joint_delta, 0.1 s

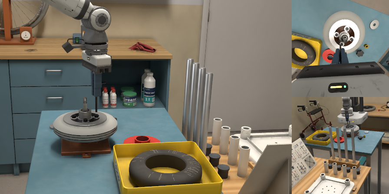R joints -24 29 90 0 60 2, 581 228 179, 0 0 -100, -36 93 0, 5. Torso joints 489. Base. Camera 511 -932 534, 18 94 -30, 98 -18 4

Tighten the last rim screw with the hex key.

R488508487502506212495
